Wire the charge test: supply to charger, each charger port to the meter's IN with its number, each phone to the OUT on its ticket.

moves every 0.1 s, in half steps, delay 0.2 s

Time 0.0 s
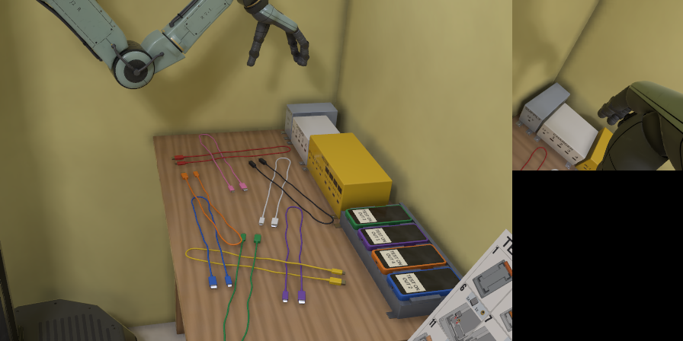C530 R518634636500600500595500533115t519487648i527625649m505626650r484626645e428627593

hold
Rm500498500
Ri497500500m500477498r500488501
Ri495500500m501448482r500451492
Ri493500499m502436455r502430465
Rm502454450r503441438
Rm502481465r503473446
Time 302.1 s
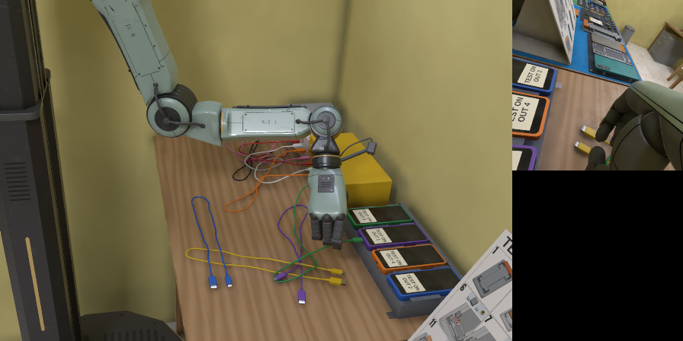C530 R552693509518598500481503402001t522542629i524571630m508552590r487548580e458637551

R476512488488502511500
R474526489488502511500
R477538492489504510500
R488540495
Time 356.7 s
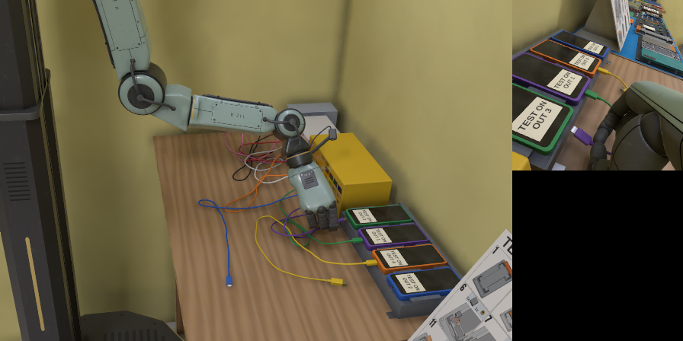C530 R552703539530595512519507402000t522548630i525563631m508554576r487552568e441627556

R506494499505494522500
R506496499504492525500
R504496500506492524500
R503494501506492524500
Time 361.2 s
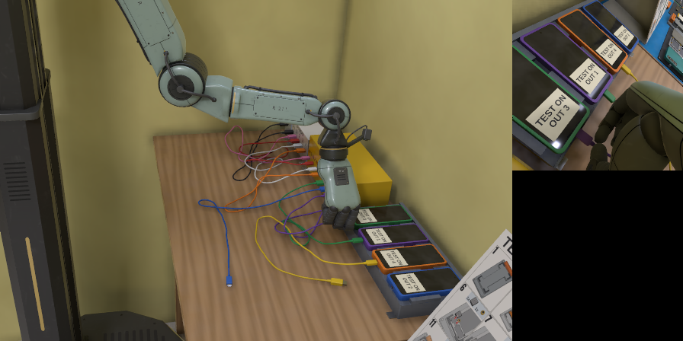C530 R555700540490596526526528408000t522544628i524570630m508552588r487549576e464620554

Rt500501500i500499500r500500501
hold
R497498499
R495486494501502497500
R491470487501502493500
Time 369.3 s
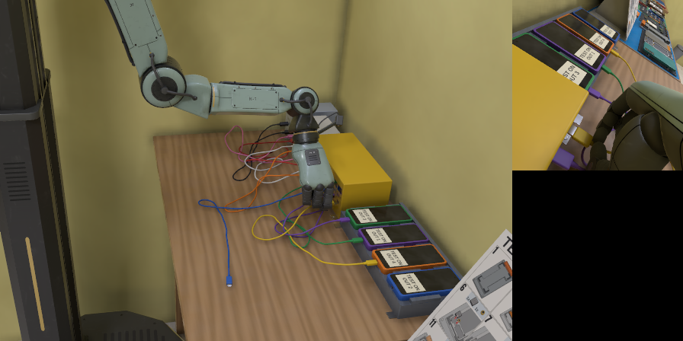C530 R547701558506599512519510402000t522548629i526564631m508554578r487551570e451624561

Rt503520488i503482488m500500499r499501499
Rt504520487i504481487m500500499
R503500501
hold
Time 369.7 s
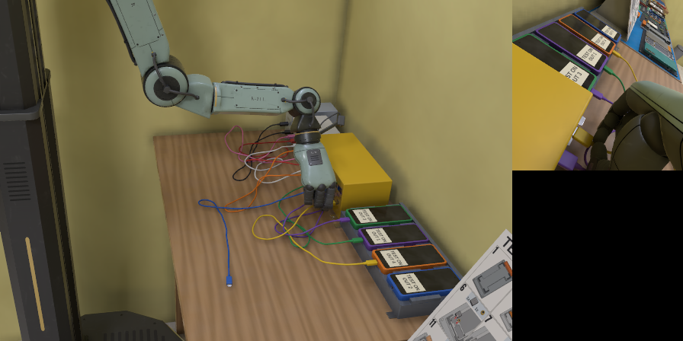C530 R548702558506599512519510402000t522548629i525564631m508554577r486551569e452624562

R502500499
R497500499t504521487m500500499r500500499
R495500498
R492500497
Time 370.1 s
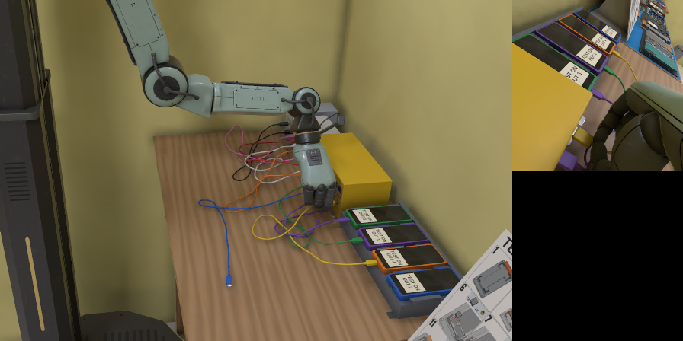C530 R548702558507599512519510402000t522548629i525564631m508554577r486552569e452624561

R492500497
hold
hold
hold
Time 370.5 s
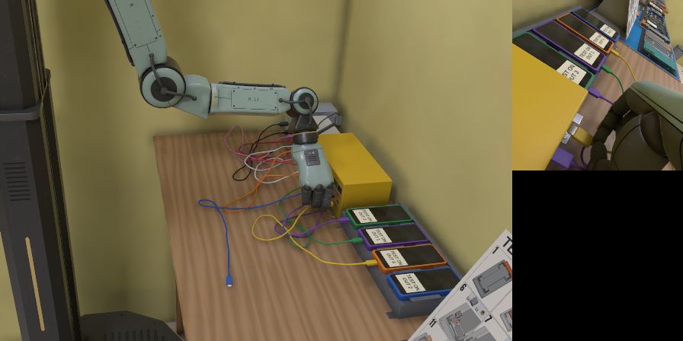C530 R547702558506599512519510402000t522548629i525564631m508554576r486552568e451625561

R500496504503496501500
R501492506504494500500
R502494504503496501500
R502498504
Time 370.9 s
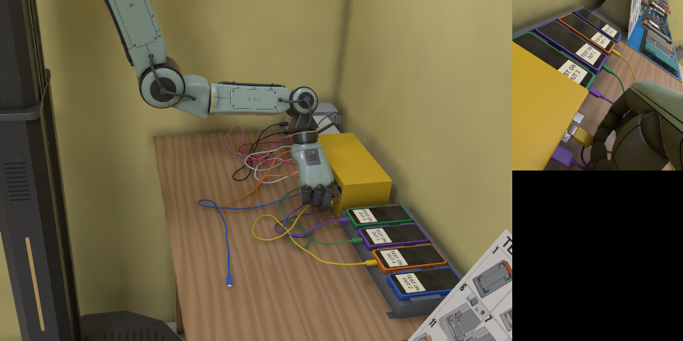C530 R547701559506599513521512403000t522548629i525564631m508554576r486552568e450625561

R505500502
R507502501
R507502501
R507500501
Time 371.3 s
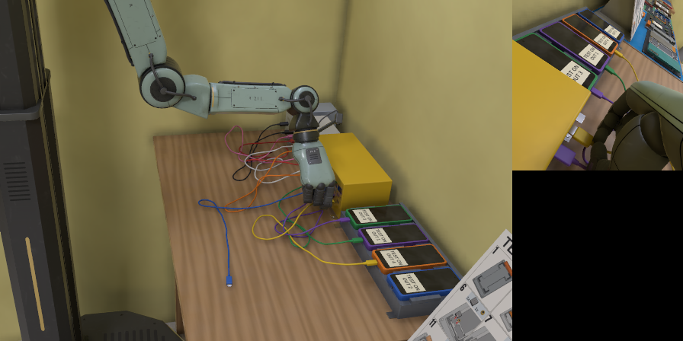C530 R548701559505599514522512403000t522548629i525564631m508554576r486552568e451625561

hold
hold
R503500501
hold
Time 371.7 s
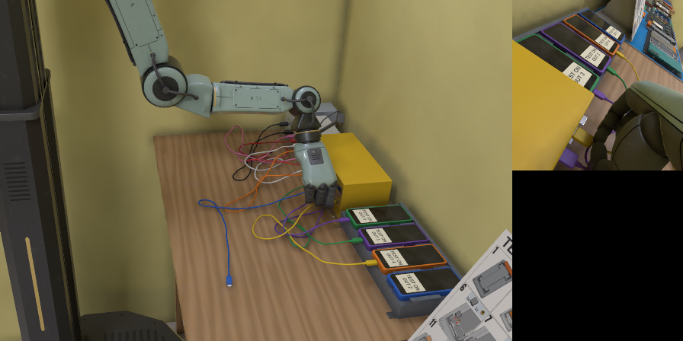C530 R548701559505599514522512403000t522548629i525564631m508554576r486552568e452624561

hold
R505498502500496496500
R510498502499492494500
R515496503
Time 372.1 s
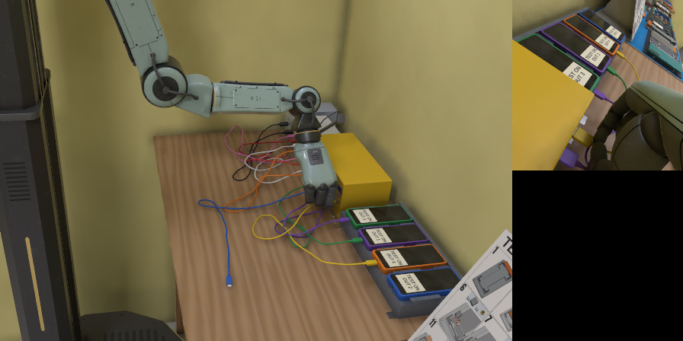C530 R548701559506599514523512404000t522548629i525564631m508554576r486552568e451624561

R521494505i504480486
R526494507499500498500
R529494507
R523496506
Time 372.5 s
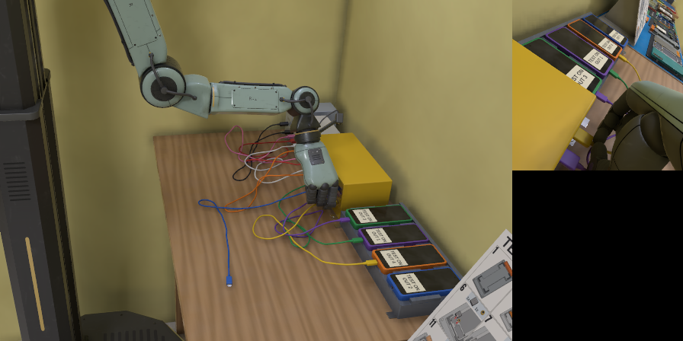C530 R550701559507599513525511404000t521548629i525564632m508554576r486552568e452624561

hold
R511496503
R504498503
R503498501
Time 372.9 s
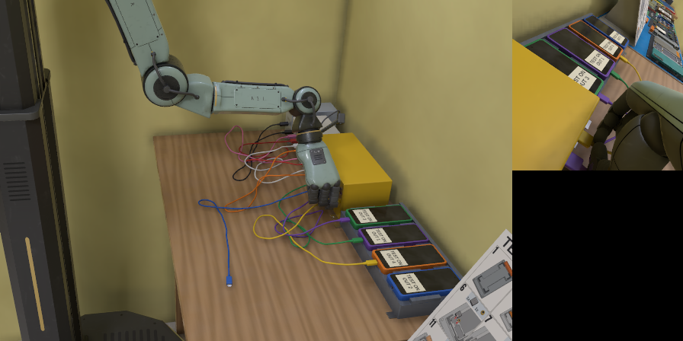C530 R550701559508599513525511404000t521548630i525564632m508554576r486552568e452624561

hold
hold
Rt504519488i504482487m500500501
R503498501t503508493i502492493m500499506r501498505
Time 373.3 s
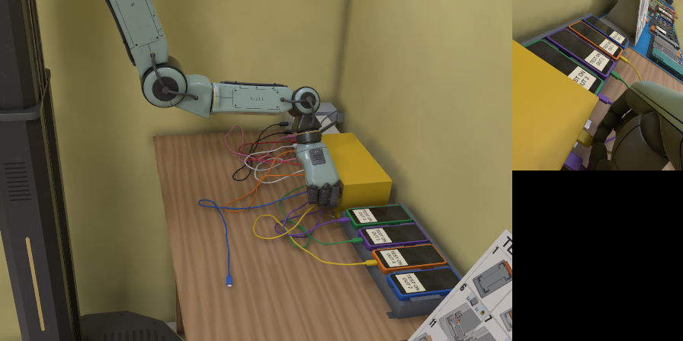C530 R550701559508599513525511404000t521548630i525564632m508554576r486552568e452624561

Rt502496499i500504498m500499510r501497508
Rt501492500i499509499m500500507r500499507
Rt501491500i498509500m500500507r500499507
Rt500494500i498508501m500500505
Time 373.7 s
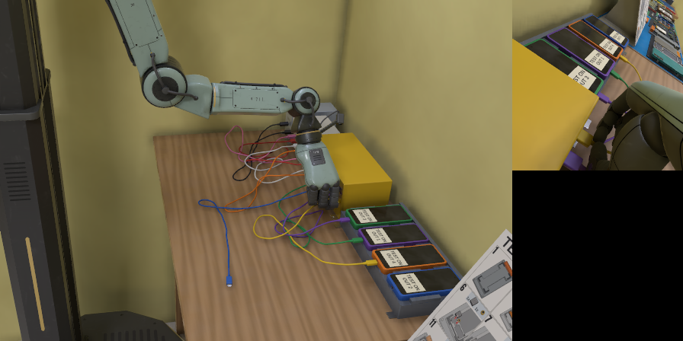C530 R550701559508599513526511404000t523545628i525568630m508553584r487549575e452624561

Rt500498500i500502500
Ri500499500r500500501
hold
R498500501
R496490500501500497500
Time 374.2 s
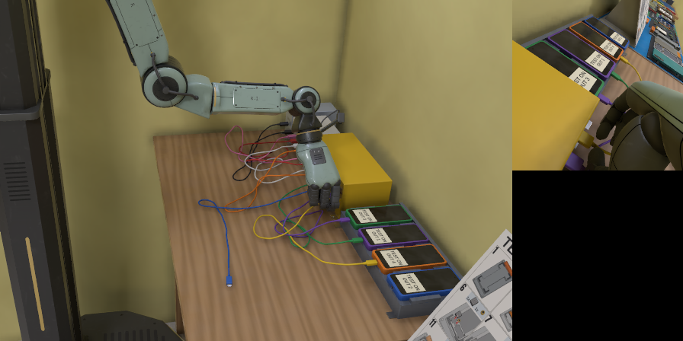C530 R551701559508599513526511404004t522540629i524574631m508553589r487548579e452624561

R491474496502500495500
R476462485503506492500
R459458474502516490500
R446470463501532493500
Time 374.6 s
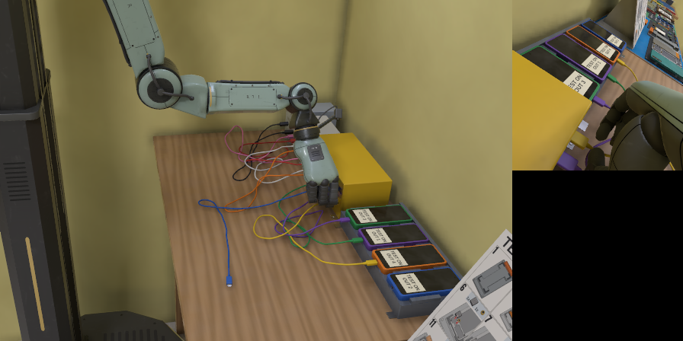C530 R549697559511598514525511404004t522540629i524573631m508553589r487548579e449625561

R441488452498546501500
R439500444499554507500
R439506440500556509500
R439508435500556509500t500501500
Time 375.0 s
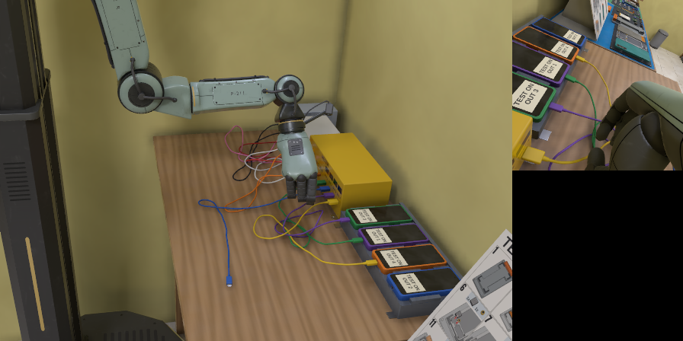C530 R537691550517598510499510401004t522540629i524573631m508553589r487548579e440627558

R437506427502554508500
R436504421500552504500
R437504418499552503500
R439506419499552503500
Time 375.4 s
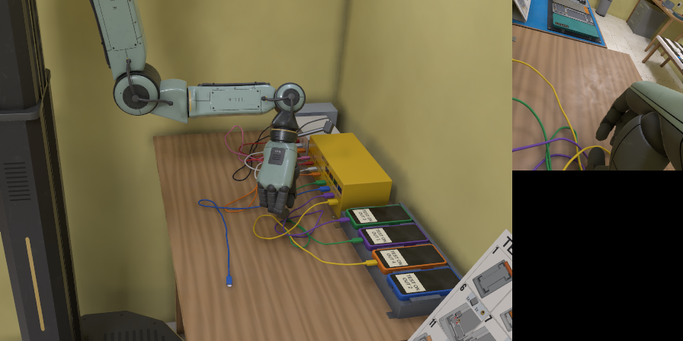C530 R523693534515599505458511410003t523540629i524573631m508553589r487548579e438627556

R438508422499554503500
R442510429496554505500
R443510435495554507500
R448510444495552507500
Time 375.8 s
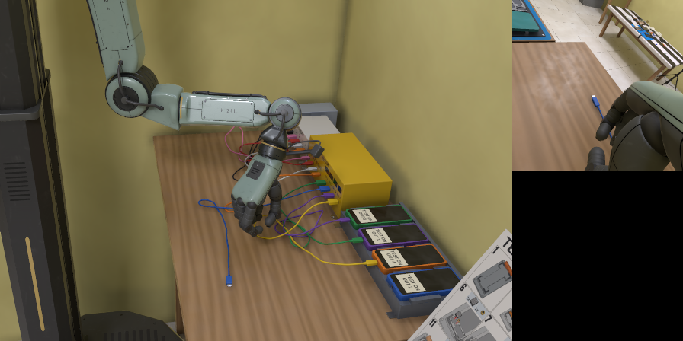C530 R510694517515599499426511433003t523541629i524573631m508553589r487548579e436628553

R454514452495548507500
R463520461497540508500
R471524470499532507500
R480526479498522505500
